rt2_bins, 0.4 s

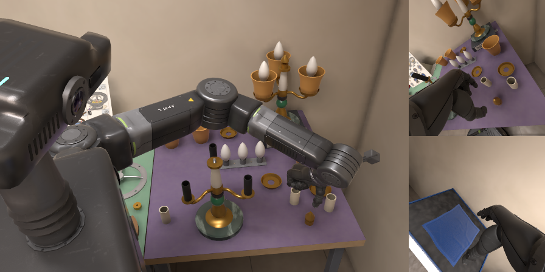R 340 -519 510, 0 0 -100, 100 0 0, 96, tips 15 -12 123, 21 106 124, 4 106 125, -13 107 122, -28 104 102. L 513 166 118, 0 -2 -100, -6 -100 2, 34, tips 15 -13 124, 15 -80 125, 6 -43 74, -10 -40 66, -21 -39 60. Base. Camera 91 -308 811, 24 74 -62, 93 -37 -8

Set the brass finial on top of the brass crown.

0 128 128 128 128 128 128 0 128 128 128 128 128 128 128 128 128 128 128 128 128 128 128 138 123 102 131 128 167 166 128 128 128 128 128 128 128 128 128 128 128 128 128 128 128 128 128 128
